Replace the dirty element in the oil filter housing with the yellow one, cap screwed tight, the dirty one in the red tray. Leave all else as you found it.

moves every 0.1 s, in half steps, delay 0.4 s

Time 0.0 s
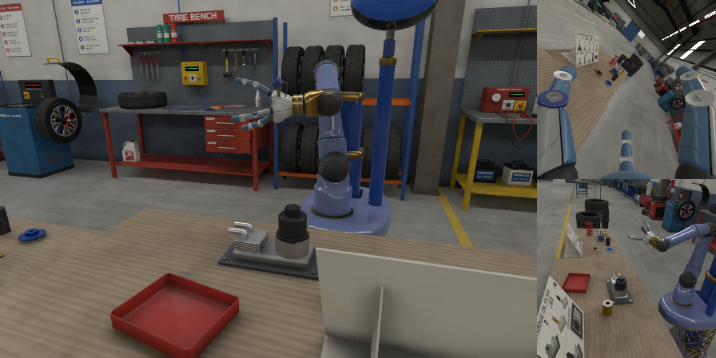C519 R480524498401506509508480598142t500418647i571541647m429541647e553502570

hold
R500496500
R500488500e500488500
R500478500e500476500
R500466500e500462500
R500456500e500458500
R500446500e500456502
R500446500e500458502
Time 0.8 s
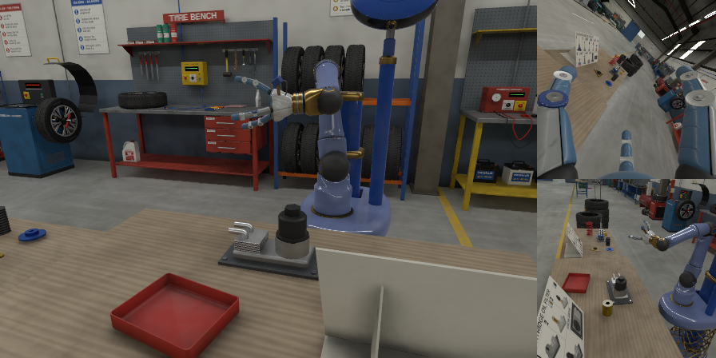C519 R480522498401506509508480598142t500418647i571541647m429541647e553501570

R500452500e500458502
R500456500e500458500
R500460500e500458500
R500458500e500458500
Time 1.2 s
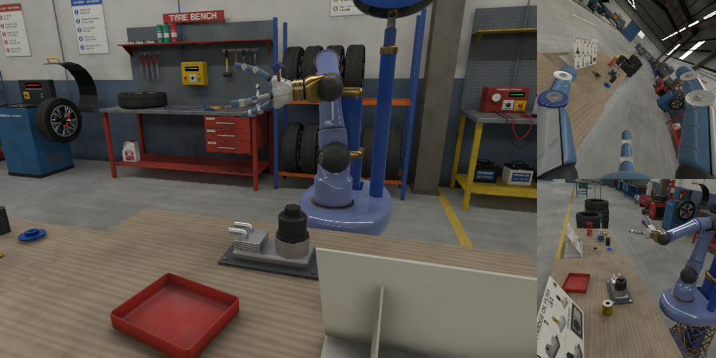C519 R480511498401506509508480598142t500418647i571541647m429541647e553491570

R500460500e500458500
R500458500e500458500
R500458500e500458500
R500458500e500458500
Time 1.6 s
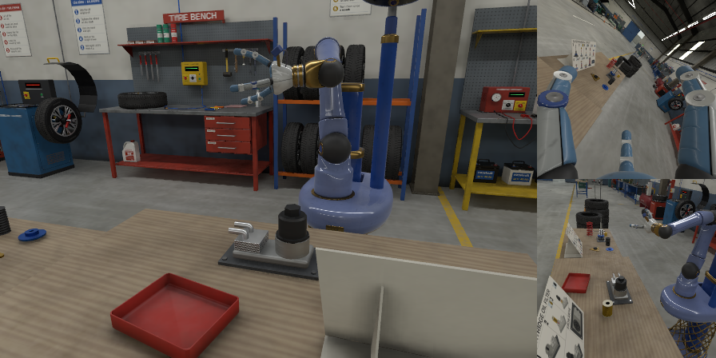C519 R480502498401506509508480598142t500418647i571541647m429541647e553482570

R500458500e500458500
R500456500e500456500
R500456500e500456500
R500456500e500456500
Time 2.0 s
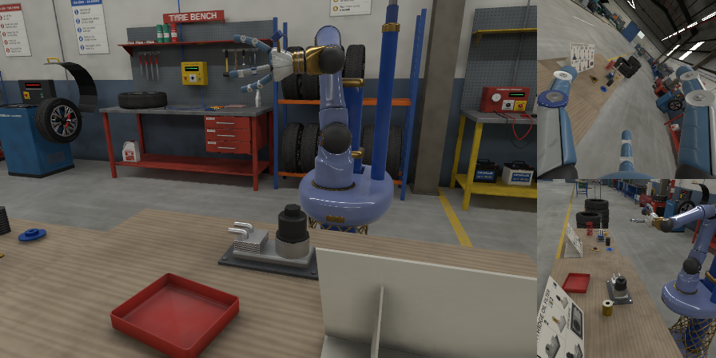C519 R480494498401506509508480598142t500418647i571541647m429541647e553473570

R500460500e500456500
R500458500e500456500
R500458500e500456498
R500466500e500456498
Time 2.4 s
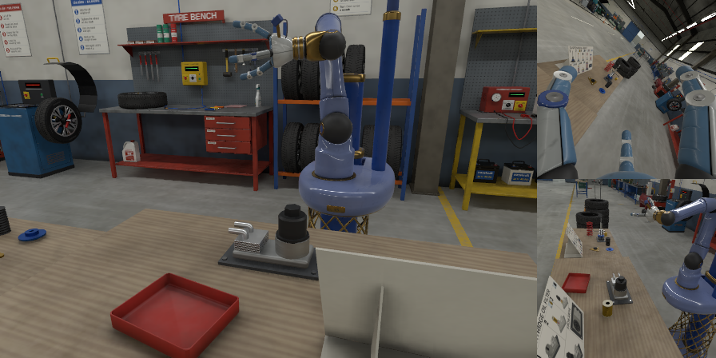C519 R480486498401506510508480598142t500418647i571541647m429541647e553466570

R500478500e499466496
Re500482498
hold
hold
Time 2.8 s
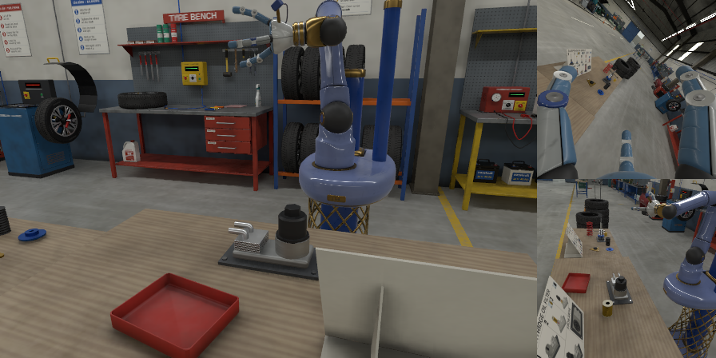C519 R480477498401506510508480598142t500418647i571541647m429541647e553457570

hold
R495502495502498500500
R486516478506494499500
R476538457512488500500
R464562435520480499500e497490446
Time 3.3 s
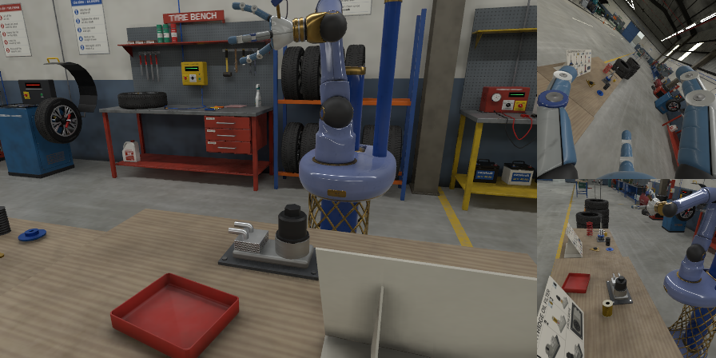C519 R480475498401506509508480598142t500418647i571541647m429541647e553453570

R456590422530474495500e496490430
R454618419537468490500e501492413
R456646422542464485500e509494401
R466668435545460476500
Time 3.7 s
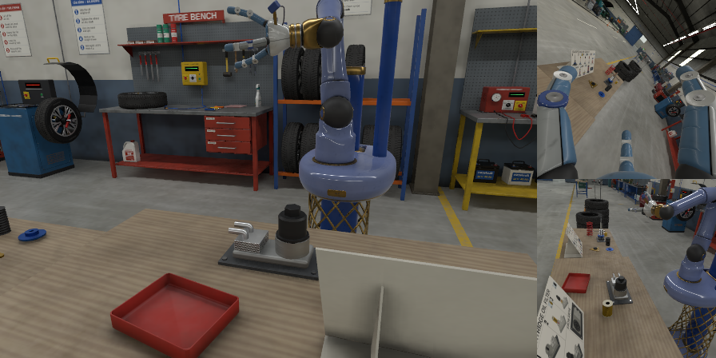C519 R476483490400506502500472596142t500418647i571541647m429541647e553451562

R483678450543460466500e523508399
R509668460533462456500e528512414
R541646456517466446500e534514435
R572622449503470437500e533512458
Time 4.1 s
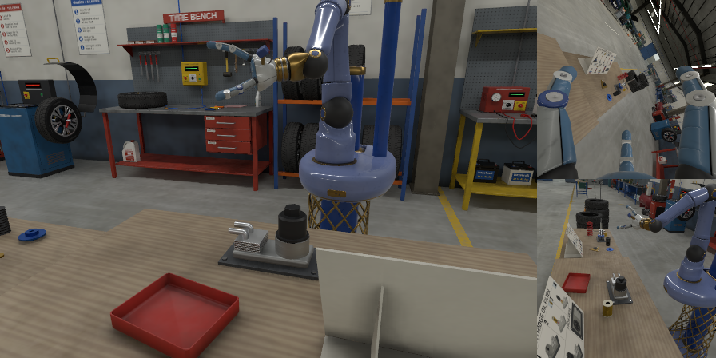C519 R467507475402515485479450584142t500418647i571541647m429541647e554450547

R597600441494474432500e534510474
R614578442492480430500e533508482
R619562449495484434500e532508488
R617544460498488440500e529506491
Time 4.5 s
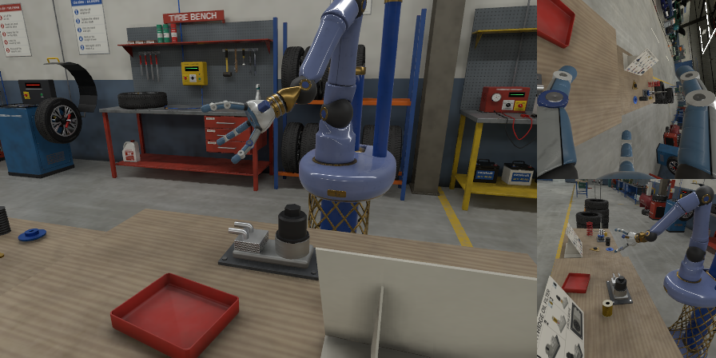C519 R475545463422553466439451563142t500418647i571541647m429541647e563453524

R609532473501492445500e525506494
R593518484502494455500e522504496
R572510492502494465500e516502499
R550506495502496475500e510502498
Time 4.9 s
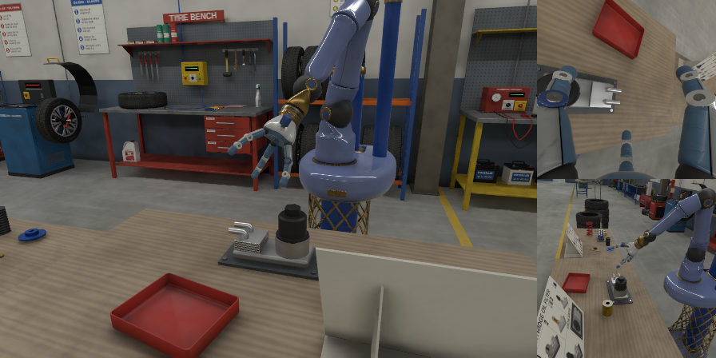C519 R499559452457579456418486556142t500418647i571541647m429541647e570455521

R528502497502498486500e504502499
R510500500
hold
R500500500
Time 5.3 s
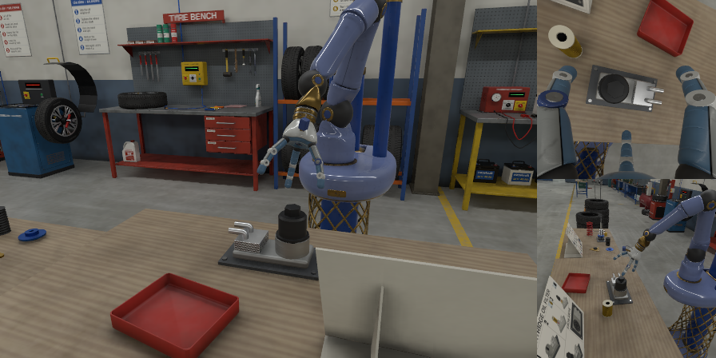C519 R515563450478587457416505553142t500418647i571541647m429541647e573456520

hold
R500502498502504498500t500504500i497498500m503498500
R497512494508514488500t500509500i492495500m508495500
R496524489515530479500t500512500i490494500m510494500
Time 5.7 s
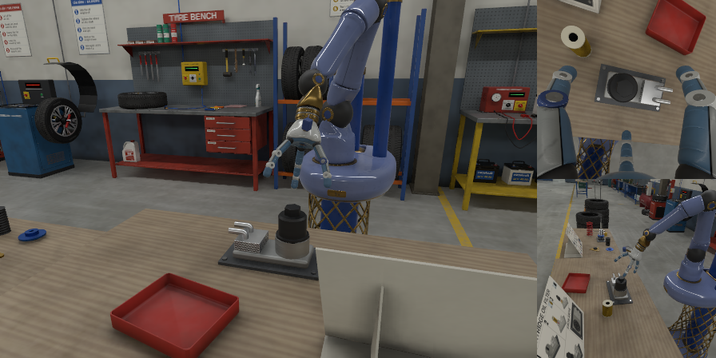C519 R517563450482589457416508553142t500418647i571541647m429541647e574456520

R493540481523548470500t500510500i491495500m509495500
R492550479528562465500t500507500i491495500m509495500
R491562481533570466500t500506500i490495500m509495500
R491568485531572470500t500505500i491495500m509495500
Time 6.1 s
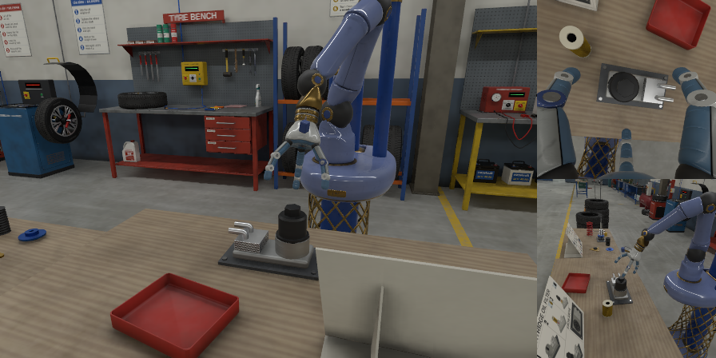C519 R517565449484592464422511562130t500427647i563536647m437536647e578460512

R494568491525566479500t500506500i491495500m509495500
R497562496518554487500t500507500i497498500m503498500
R500548500509530494500t500508500i497498500m503498500
R500532500t500508500i497498500m503498500
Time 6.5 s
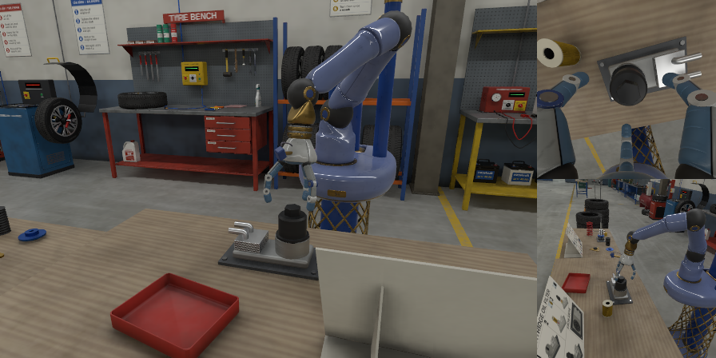C519 R516575446494599488457509590110t500435647i553531647m446531647e582475493

R500516500t500501500i492495499m508495499
Rt500496500i500500499m500500499
Rt500501500i500500499m501500500
Rt500506500i494497500m506497500
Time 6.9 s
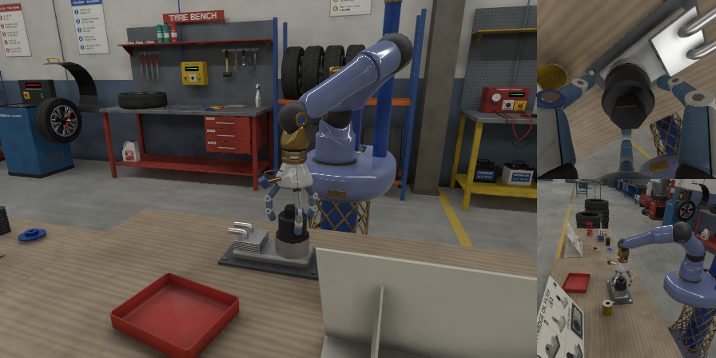C519 R515588446501600501488499599093t500445647i547527647m453527647e579490479

Rt500517498i479488497m521488497
Rt500501499i501501500m499501500
Rt500499500i502501501m499500501
R500496498500498500500t500502501m497502501e504504497
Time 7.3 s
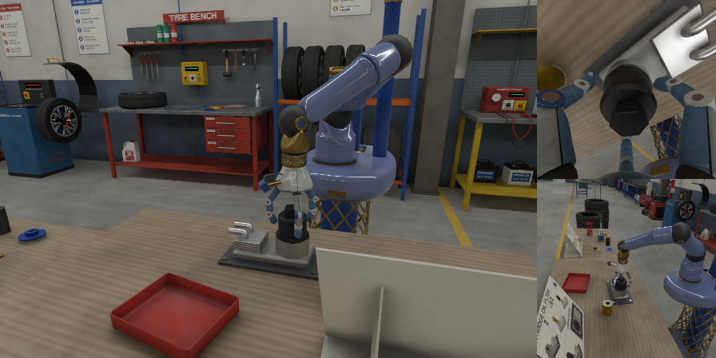C519 R515588446500600500488500599090t500445647i545526646m455526646e579490479

R498494500500496500500t500511500m500499500
R498494500500494500500t500512500m500500499
R498494502500494500500t500504499i491495499m509495499
R500496500500494500500t500512497i476486494m524487494
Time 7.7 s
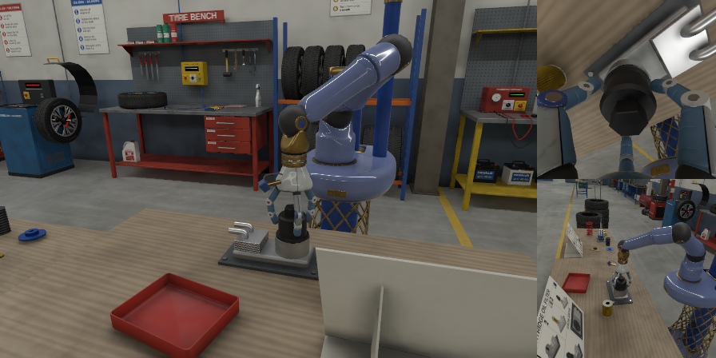C519 R515588445500600500487500599077t500451647i540523647m461523647e579490479

R500498502500490500500t500524491i465479485m535480485
R500498500500482500500t500529489i462478481m538479481
R500498498500464500500t500527490i465479483m536481483
R500498500500428500500t500525491i468478485m535484484
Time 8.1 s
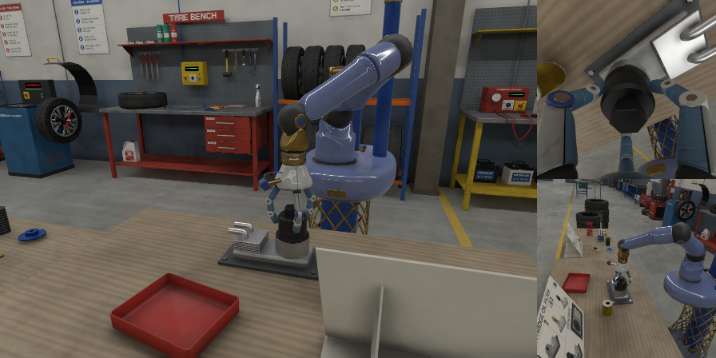C519 R515587446500600500483500599065t500460646i536521647m465520646e579490479

R502498500500394500500t500523492i472477486m535486485
R502498500500380500500t500522493i473478487m535487486e474470517
R500498500500378500500i473479488m533486487
R500498500500378500500t500521493m531485487
